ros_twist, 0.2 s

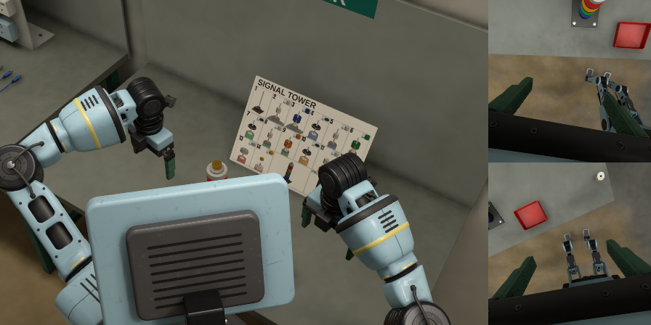R 431 36 441, 0 0 -100, 0 -100 0, 110. L 330 492 409, 0 0 -100, 0 -100 0, 110. Base. Camera -255 -319 1521, 50 44 -75, 69 -73 3

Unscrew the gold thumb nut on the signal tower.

right_twist: {linear: {x: 0.000, y: 0.000, z: 0.000}, angular: {x: 0.00, y: 0.00, z: 0.00}}
right_gripper: {position: 0.110}
left_twist: {linear: {x: 0.000, y: 0.000, z: 0.000}, angular: {x: 0.00, y: 0.00, z: 0.00}}
left_gripper: {position: 0.110}
cmd_vel: {linear: {x: 0.020, y: 0.141}, angular: {z: 0.01}}
